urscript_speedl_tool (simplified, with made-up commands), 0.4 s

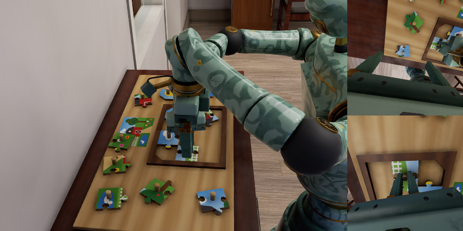R 9 697 828, 2 99 -12, -100 1 -5, 13. L 13 504 646, 0 100 0, 14 0 99, 110. Base. Camera 1655, -3 57 82, 100 5 0

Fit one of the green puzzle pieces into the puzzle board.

right: speedl(in_tool([0.000, 0.001, -0.001, 0.00, 0.00, 0.00]), a=5)
right: rq_move(179)
left: speedl(in_tool([0.000, 0.000, 0.000, 0.00, 0.00, 0.00]), a=5)
left: rq_move(0)
set_base([0.000, 0.000, 0.000])
